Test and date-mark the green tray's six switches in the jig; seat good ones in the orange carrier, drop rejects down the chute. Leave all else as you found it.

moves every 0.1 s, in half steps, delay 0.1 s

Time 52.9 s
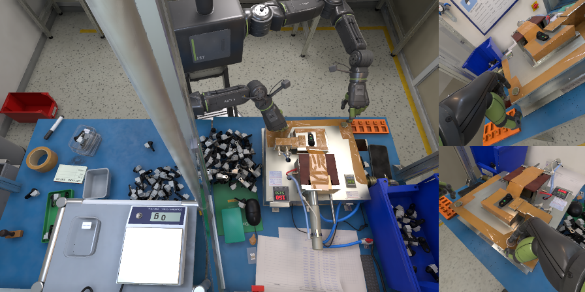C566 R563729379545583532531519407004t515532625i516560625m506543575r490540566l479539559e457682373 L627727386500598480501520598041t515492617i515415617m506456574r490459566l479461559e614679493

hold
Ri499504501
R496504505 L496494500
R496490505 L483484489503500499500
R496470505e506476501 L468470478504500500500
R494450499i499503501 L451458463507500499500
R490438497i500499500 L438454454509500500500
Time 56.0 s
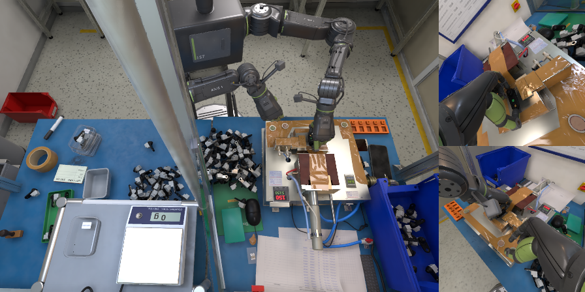C566 R550704377538586533540517410006t515532625i515562626m506543575r490540566l479539559e448668371 L586723355500600503501497600034t515488611i516422608m506456574r490459566l479461559e614677449

R399486489491472509500 L496504503i501505500
R401488489490470511500 Lt501498499i500501500
R402488490490470511500e416494504 L498502504t501494498i500503498m500500499r500500499l500500499
R400486491490470511500 L500494504t502490498i501505498m500500497r500500497l500500497
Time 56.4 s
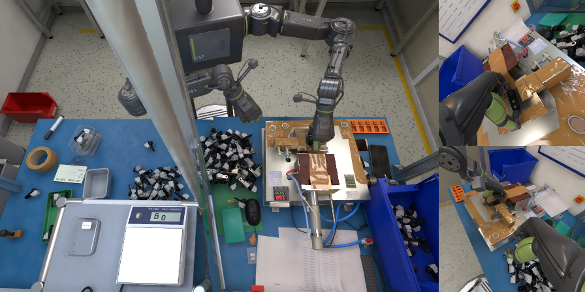C566 R525701374522591534560515421006t515532625i515562626m506543575r490540566l479539559e423667369 L586723355500600503501497600033t514489612i516424608m506456574r490459566l479461559e613677449

R398486490490470511500 L498486504t501494500i501504499
R398486490490470511500 L497480501m500500497r500500497
R398488490491470509500 L497478501t500496499i500505499m500500497r500500497l501499498
R398488490491470509500 L497476501t500494498m500500497l501499498
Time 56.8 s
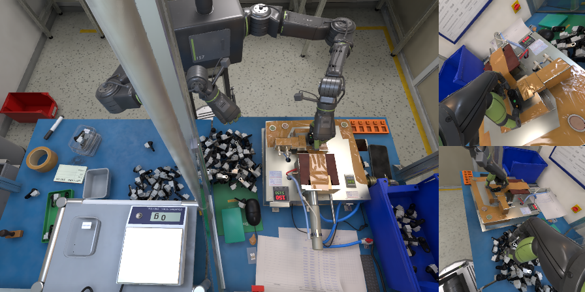C566 R503698372509595531575514435006t515532625i515562626m506543575r490540566l479539559e405668373 L586720355500600503501497600031t515487612i517425608m506456570r490459562l479461556e614677449

R398488490490470511500 L497472501i500506498m500500497r500500497l501499498
R400488491488470510500e433498532 L496468503t500492498m500500497l500500498
R400488491488470510500e434502535 L498472504i501507498m500500497r500499497l500500498
R400486491490472511500e441508534 L499484502t500491498m500500497l500500498
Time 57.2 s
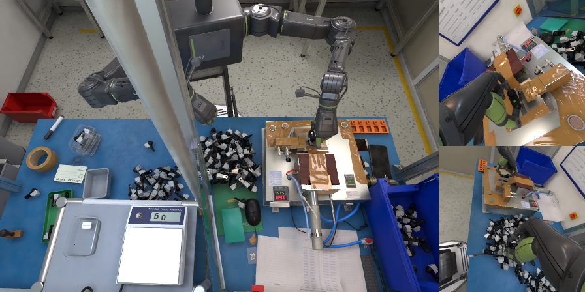C566 R483696370497597525585515450006t515532625i515562626m506543575r490540566l479539559e393669378 L586715355500600503501497600031t515487611i516425608m506456567r490459560l479460554e613675449

R400488491490470511500e444504537 L499492502
R400488491490470511500e448502539 Li501508498m500499498r500499498l500499498
R397488492490470511500
R399486493490470511500
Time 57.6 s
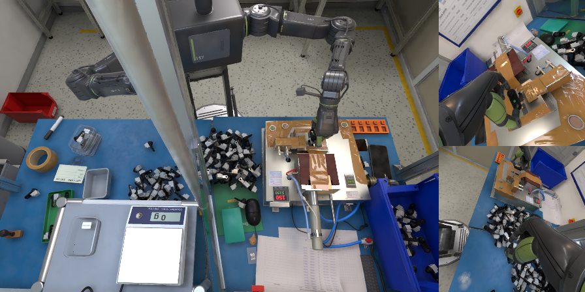C566 R461694367486598516593519469006t515532625i515562626m506543575r490540566l479539559e380670387 L586714355500600503501497600031t515487611i516425608m506456564r490458557l478459552e613675449

R400488491490472511500
R404490491490472511500
R414490494491474509500
R428490496494478508500 Li501508497m500500499r500499499
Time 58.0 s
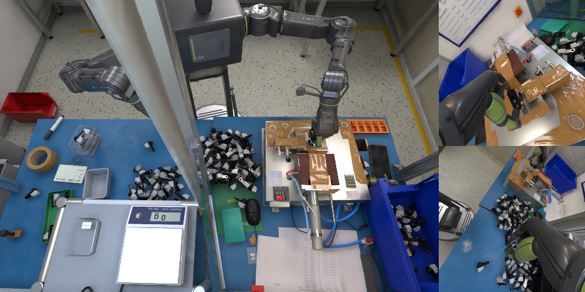C566 R437691365476597503596524489006t515532625i515562626m506543575r490540566l479539559e368672398 L586714355500600503501497600032t515487611i516425608m506455564r490458557l478459551e613675449

R445492498495484506500
R462494497496488505500
R478496500498494504500
hold
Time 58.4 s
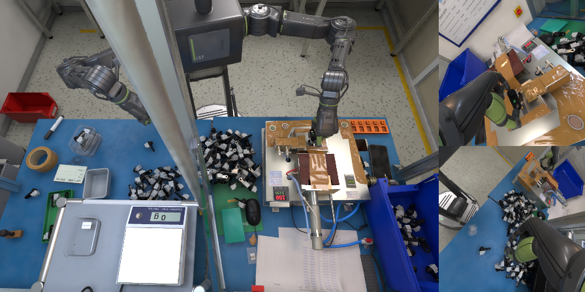C566 R428690364473596498596527498006t515532625i515562626m506543575r490540566l479539559e366673402 L586714355500600503501497600032t515487611i516425608m506455563r490457556l478459551e613675449

R499498502499500502500
L499498502
hold
hold
hold
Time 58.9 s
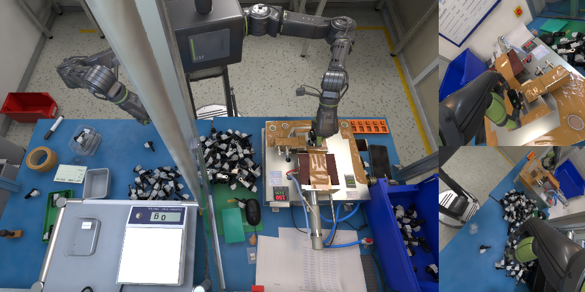C566 R427690364472596498596528498006t515532625i515562626m506543575r490540566l479539559e366673402 L586714355500600503501497600032t515487611i516425608m506455563r490457556l478459551e613675449

R501498503 L501498503
R504498502
hold
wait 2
L524498505500496500500
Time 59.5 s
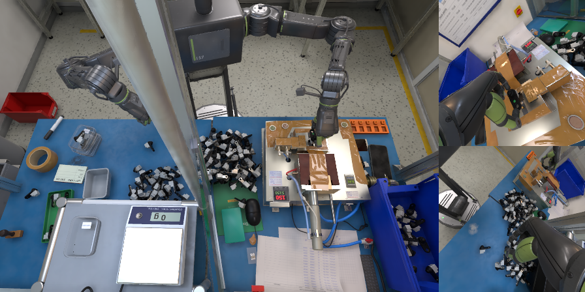C566 R428690364472596498596528498006t515532625i515562626m506543575r490540566l479539559e366673402 L586714355500600503501497600032t515487611i516425608m506455563r490457556l478459551e613675449

L551500509502490501500e504496515
L574502512502486501500e505496518
L590500512500484500500e505500518
L600502513502480501500e505504518
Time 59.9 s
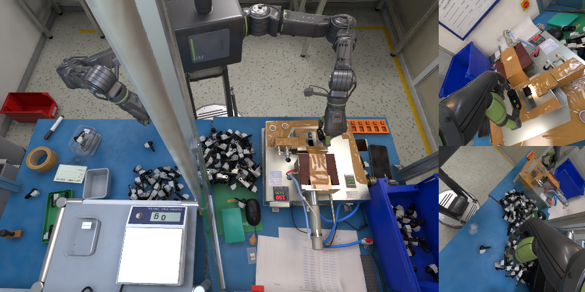C566 R428690364472596498596528498006t515532625i515562626m506543575r490540566l479539559e366673402 L595714356500600504495496600032t515487611i516425608m506455563r490457556l478459551e614675452

L602504514502480501500e503502512
L605504513503480499500
L602502514503480499500
L600502513503480499500
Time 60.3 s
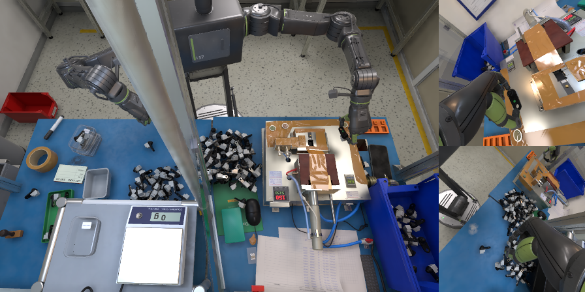C566 R428690364472596498596528498006t515532625i515562626m506543575r490540566l479539559e366673402 L618716358499600506480494598032t515487611i516425608m506455563r490457556l478459551e615675455

L600504513503480499500
L596510513500482500500
L587516513500484500500
L573524511501486498500
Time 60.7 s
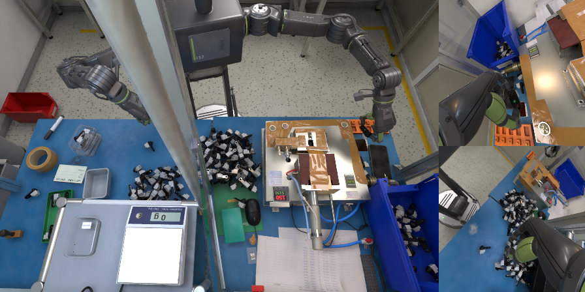C566 R428690364472596498596528498006t515532625i515562626m506543575r490540566l479539559e366672402 L643718361497600507465492593032t515487611i516425608m506455563r490457556l478459551e614676452

L550530507501490498500
L529530505501494498500
L510524503
L501512503
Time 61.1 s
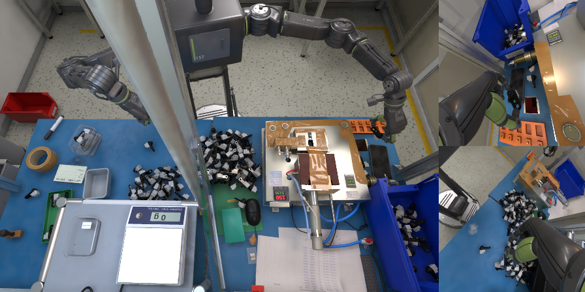C566 R428690364472596498596528498006t515532625i515562626m506543575r490540566l479539559e366672402 L652724362496600508459492591032t515487611i516425608m506455563r490457556l478459551e614678449

L499502502
hold
L497498501500498500500
Re500500500 Le499492497
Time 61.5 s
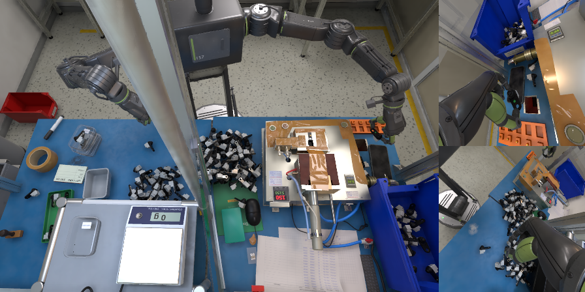C566 R428690364472596498596528498006t515532625i515562626m506543575r490540566l479539559e366672402 L653726362497600508459492591032t515487611i516425608m506455563r490457556l478459551e614679449

Lt499491499i502508497l500499500
hold
hold
hold
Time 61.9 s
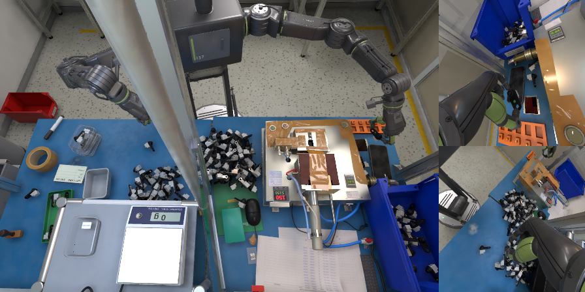C566 R428690364472596498596528498006t515532625i515562626m506543575r490540566l479539559e366672402 L653726362497600508458492590032t515487611i517426607m506455563r490457556l478458551e614678449

hold
hold
L498514504
L497534505
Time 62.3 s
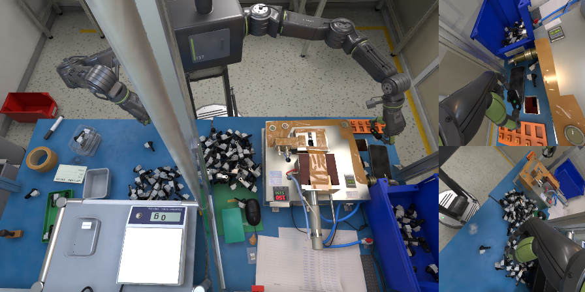C566 R428690364472596498596528498006t515532625i515562626m506543575r490540566l479539559e366672402 L653726362497600508458492590032t514487612i517426607m506455563r490457556l478458551e614678449

L497550505500498500500
L498556504
L498552504
L498544504500498500500
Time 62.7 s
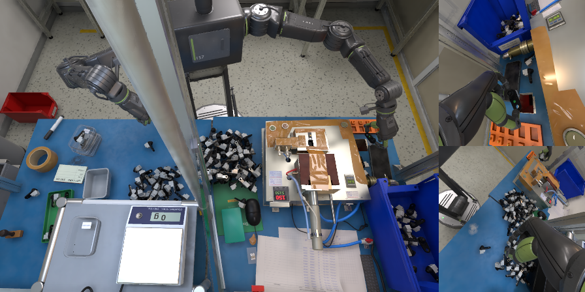C566 R428690364472596498596528498006t515532625i515562626m506543575r490540566l479539559e366672402 L653738363496600508457491590032t514487612i517426607m506455563r490457556l478458551e614681450

L498530504
L498520504
L497508501
L497500501
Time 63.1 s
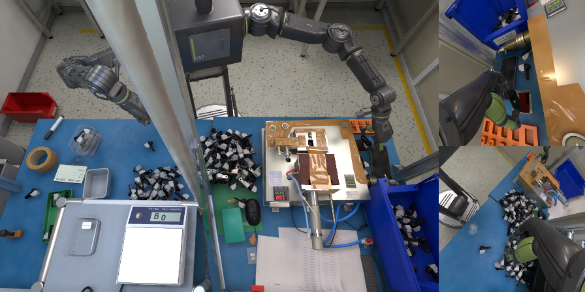C566 R428690364472596498596528498006t515532625i515562626m506543575r490540566l479539559e366672402 L653745363496600508457491590032t514487612i517426607m506455563r490457556l478458551e613684449

hold
Lt501491498i500508497
hold
hold
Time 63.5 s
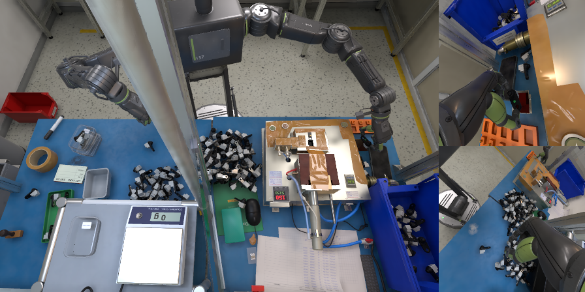C566 R428690364472596498596528498006t515532625i515562626m506543575r490540566l479539559e366672402 L653745363496600508457491590032t514487612i517426607m506455563r490457556l478458551e613684449

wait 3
Lt500495499i500504499
Lt499500500i500501500
Lt500502503i500498500
Lt500505507i499496501
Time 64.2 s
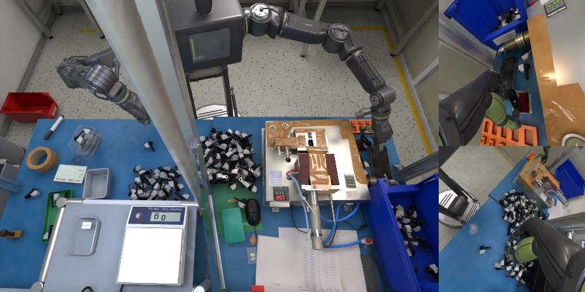C566 R428690364472596498596528498006t515532625i515562626m506543575r490540566l479539559e366672402 L653745363496600508457491590032t514488612i516426607m506455563r490457556l478458551e613684449

Lt500505509i498490510m500501503r500501502l500501501
Lt500502502i499491510m500501507r500503503l501503503
Lm500502507r500502506l501503504
Lm500500507r500501504l501501505
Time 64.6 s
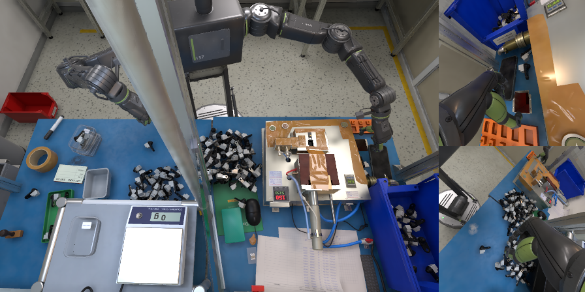C566 R428690364472596498596528498006t515532625i515562626m506543575r490540566l479539559e366672402 L653745363496600508457491590041t515492618i515415617m506457569r490459559l478461553e613684449

Lm500500505l500500504
Lr500500502l500500502
L497494501m500500502r500500502l500500502
L497492501
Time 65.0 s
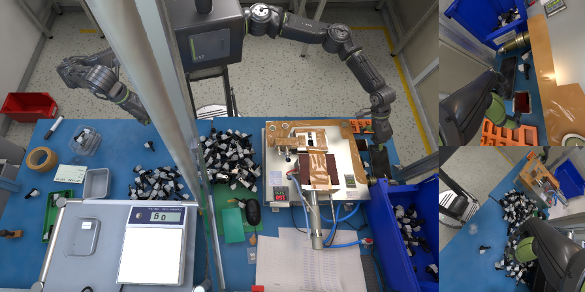C566 R428690364472596498596528498006t515532625i515562626m506543575r490540566l479539559e366672402 L653745363496600508457491590040t515491616i515415617m506457574r490459563l478461557e613684449

L498488504r500500502l500500502
L498486504r500500502
L498476504r500500502l501500501
L496462503
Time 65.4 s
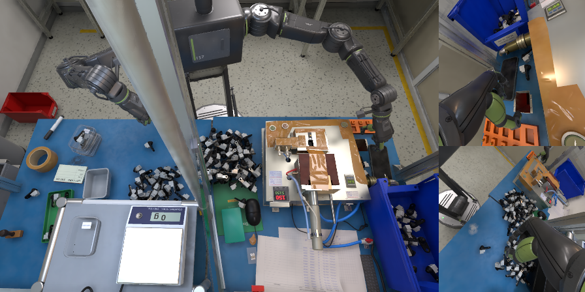C566 R428690364472596498596528498006t515532625i515562626m506543575r490540566l479539559e366672402 L653743363496600508457491590040t515491616i515415617m506457574r490459565l478461559e614684450

L497442501
L499422502
Re500500500 L495408502e499466497
L488400503e500460496
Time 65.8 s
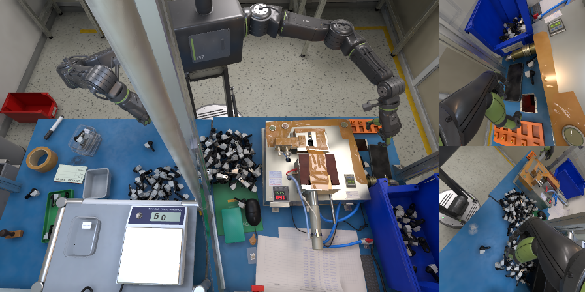C566 R428690364472596498596528498006t515532625i515562626m506543575r490540566l479539559e366672402 L653729363496600508457491590040t515491616i515415617m506457574r490459565l479461559e614680451

L474402503499502502500
L457414506497502505500
L449430504496502505500
L449446504496502505500
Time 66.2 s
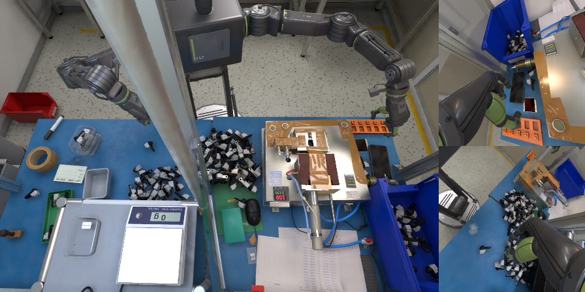C566 R428690364472596498596528498006t515532625i515562626m506543575r490540566l479539559e366673402 L646710363494600506458492590040t515491616i515415617m506457574r490459565l479461559e614673452

L455462505497502505500
L467474504
L479484503498500504500
L490492502
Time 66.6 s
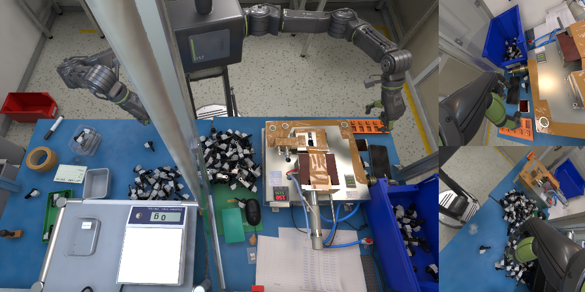C566 R428690364472596498596528498006t515532625i515562626m506543575r490540566l479539559e366673402 L637702364492600504459493591040t515491616i515415617m506457574r490459565l479461559e615672456

hold
hold
hold
B500499500
B500492502
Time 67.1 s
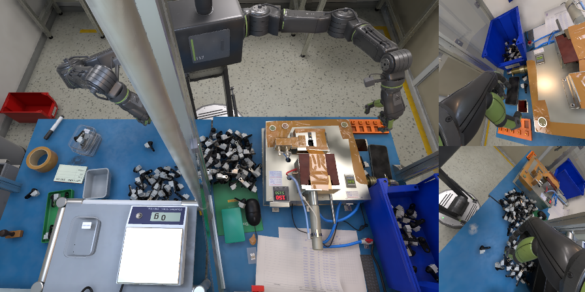C566 R428690364472596498596528498006t515532625i515562626m506543575r490540566l479539559e366673402 L637702364491600504459493591040t515491616i515415617m506457574r490459565l479461559e615672456

B501480507
B502466511
B502456514
B502449516
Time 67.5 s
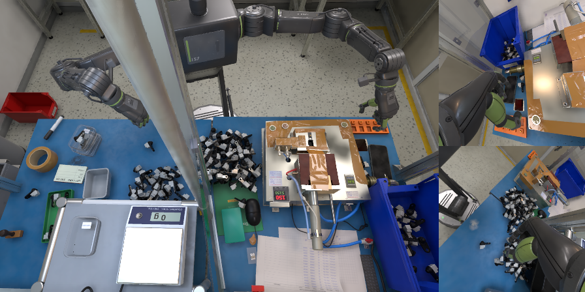C566 R422690360472596497596528500006t515532625i515562626m506543575r490540566l479539559e359673398 L631703365490599504457492590040t515491616i515415617m506457574r490459565l479461559e607672456

R493500501 B502447517
B502450516
L508502506500500500500 B502457514
B501468511
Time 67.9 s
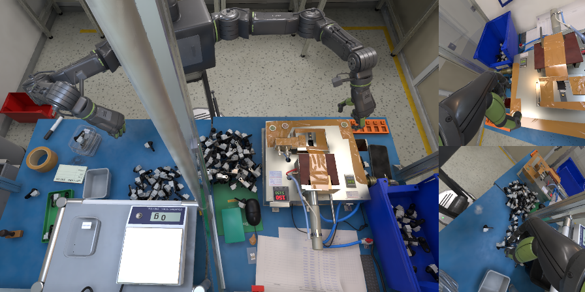C566 R403690351473596496596527505006t515532625i515562626m506543575r490540566l479539559e341673386 L611701366491600504452493588040t515491616i515415617m506457574r490459565l479461559e586672456

B501481506
B501492502
B503491503
B505480506
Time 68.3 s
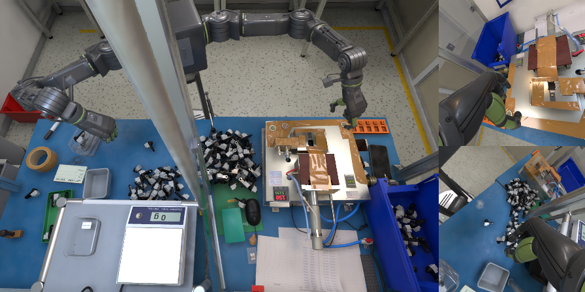C566 R399690347473596495596528506006t515532625i515562626m506543575r490540566l479539559e334673379 L607702366491600503451493587040t515491616i515415617m506457574r490459565l479461559e577672456

B509465510
B512454512
B514447514
B514445515
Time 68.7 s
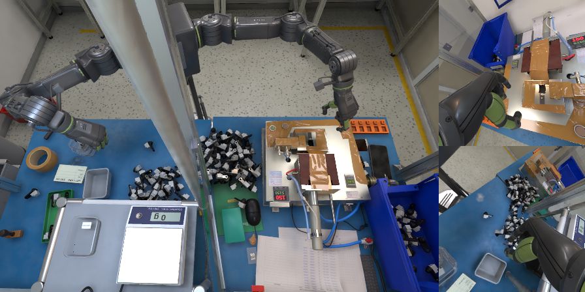C566 R388690337473596494596528509006t515532625i515562626m506543575r490540566l479539559e324673370 L596702363491600503448493585040t515491616i515415617m506457574r490459565l479461559e566672452

B514445515
B513451514
B511459512
B508470509
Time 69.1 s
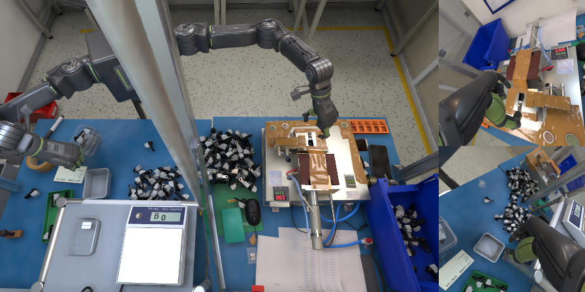C566 R373690321473596493595528514006t515532625i515562626m506543575r490540566l479539559e308673351 L579702356491600503444493583040t515491616i515415617m506457574r490459565l479461559e545672444

B504482505
hold
hold
hold
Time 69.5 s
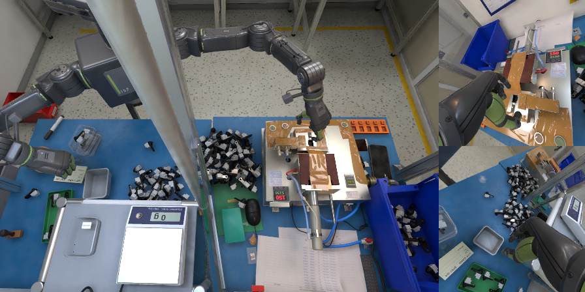C566 R369690317473596493595528515006t515532625i515562626m506543575r490540566l479539559e302673343 L575702355491600503443493582040t515491616i515415617m506457574r490459565l479461559e537672441

L500500500
hold
hold
hold
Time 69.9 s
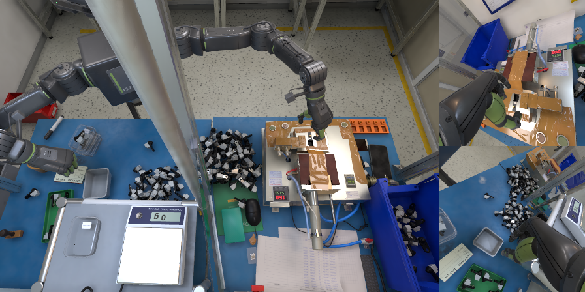C566 R370690318473596493595528515006t515532625i515562626m506543575r490540566l479539559e302673344 L576702355491600503443493582040t515491616i515415617m506457574r490459565l479461559e538672441

hold
hold
hold
R483494485505500494500
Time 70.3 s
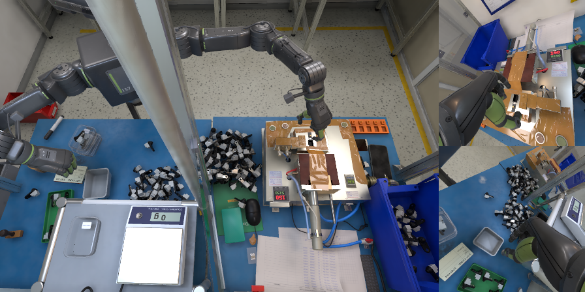C566 R370690318473596493595528515006t515532625i515562626m506543575r490540566l479539559e302673344 L576702355491600503443493582040t515491616i515415617m506457574r490459565l479461559e538672441

R463492462511500487500
R446496442513502482500
R434500430512502479500
R429510426511502483500
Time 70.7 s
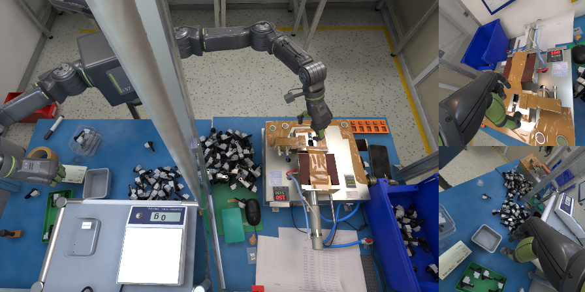C566 R362689309483599501597516516006t515532625i515562626m506543575r490540566l479539559e300674346 L576702355491600503443493582040t515491616i515415617m506457574r490459565l479461559e538672441

R429524426505504489500
R438540432498504499500
R442554436489504508500
R451566445483504516500
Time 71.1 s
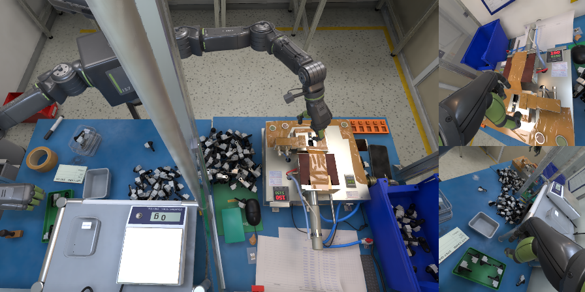C566 R347696293489599503599510513006t515532625i515562626m506543575r490540566l479539559e300676346 L576702355491600503443493582040t515491616i515415617m506457574r490459565l479461559e538672441

R457574450481506522500
R464578451481504522500e494510504
R468580451482502518500e501510498
R476580448489498514500e515510483
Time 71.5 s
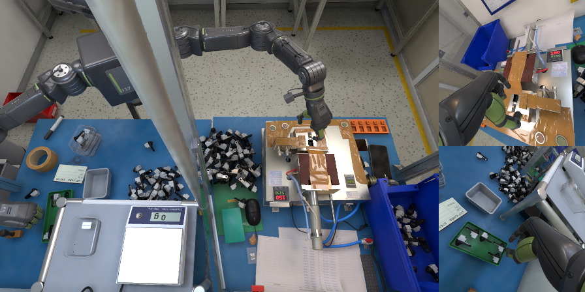C566 R338713281475596491596526508006t515532625i515562626m506543575r490540566l479539559e300679346 L576702355491600503443493582040t515491616i515415617m506457574r490459565l479461559e538672441

R486576446496494509500e532518471
R497564452503492504500e543516461
R502552459508492497500
R504532469509494495500
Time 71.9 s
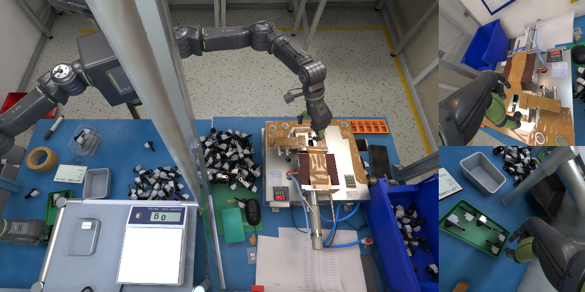C566 R335729269470595490594531512006t515532625i515562626m506543575r490540566l479539559e306682340 L576702355491600503443493582040t515491616i515415617m506457574r490459565l479461559e538672441

R507518481506494496500
R503508493
hold
hold
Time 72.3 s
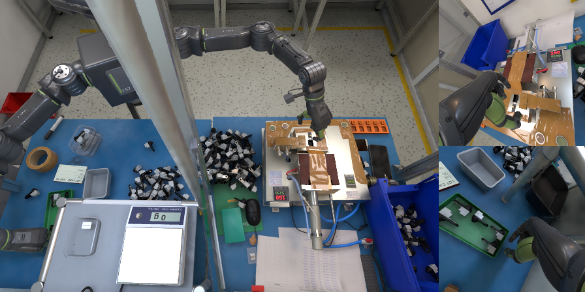C566 R336733265473596493595528516006t515532625i515562626m506543575r490540566l479539559e314684334 L576702355491600503443493582040t515491616i515415617m506457574r490459565l479461559e538672441

hold
hold
hold
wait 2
R491510518
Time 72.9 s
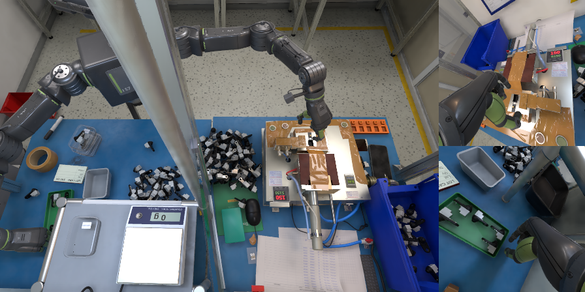C566 R336733265473596492595528516006t515532625i515562626m506543575r490540566l479539559e314684335 L576702355491600503443493582040t515491616i515415617m506457574r490459565l479461559e538672441

R482526533501502503500
R475538543502504505500
R475544543502502505500
R483542530
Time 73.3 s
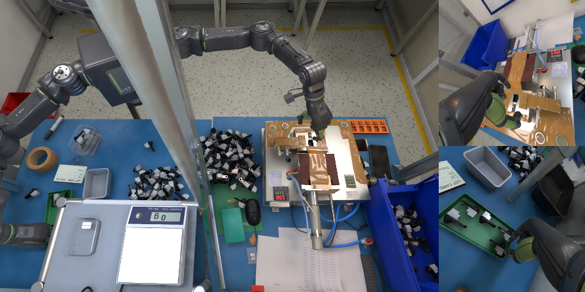C566 R333739271471595493594530515006t515532625i515562626m506543575r490540566l479539559e307686339 L576702355491600503443493582040t515491616i515415617m506457574r490459565l479461559e538672441

R493538514
R497532505500502500500
R499524502
R499512502
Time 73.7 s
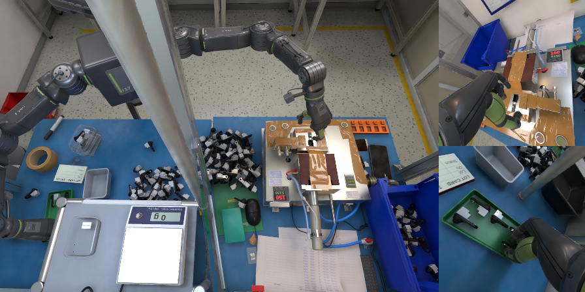C566 R330747275469595494594531514006t515532625i515562626m506543575r490540566l479539559e304688343 L576702355491600503443493582040t515491616i515415617m506457574r490459565l479461559e538672441

hold
Ri500501500
hold
Rt501506500i501494500
Rt500506500i500495500
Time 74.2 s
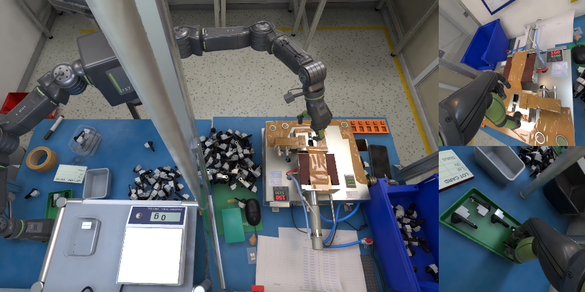C566 R330749275469595494594531514005t515532625i515561625m506543575r490540566l479539559e304689343 L576702355491600503443493582040t515491616i515415617m506457574r490459565l479461559e538672441

Rt500506500i500495500
Rt500506500i501495500
Rt501505498i501495498m500500499
Rt501508497i502492497m500500497r500500497l500500498
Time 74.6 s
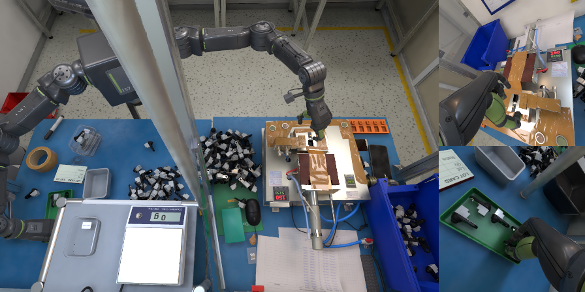C566 R330749275469595494594531514000t515537625i516557626m506543575r490540566l479539559e304689343 L576702355491600503443493582040t515491616i515415617m506457574r490459565l479461559e538672441

hold
Rt500509497i501490497m500500497r500500497l501500497
R499496502t501508498m500500497r500500497
R499486502m500500497l501501498
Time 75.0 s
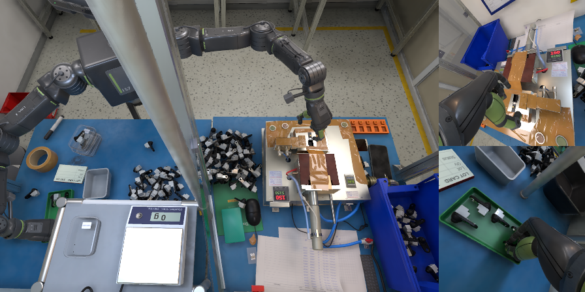C566 R330749275469595494594531514000t515538624i517556626m506543572r490540563l479539557e304689343 L576702355491600503443493582040t515491616i515415617m506457574r490459565l479461559e538672441

R501472503m500500497r500500497l500500498
R501462503
R501456503m500500497r500501497l500500498
R501454503
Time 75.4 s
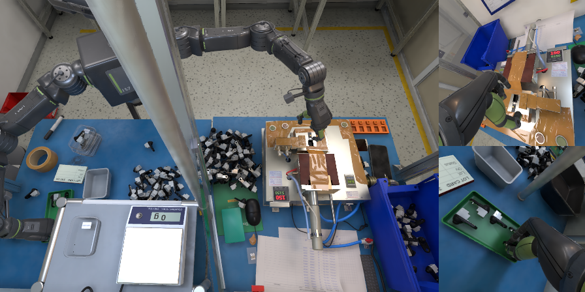C566 R330744275469595494594531514000t515538625i516555626m507543568r490540560l479539555e304687343 L576702355491600503443493582040t515491616i515415617m506457574r490459565l479461559e538672441

R501456503
R501464503m500501498r500501499l500501499
R501474503
hold
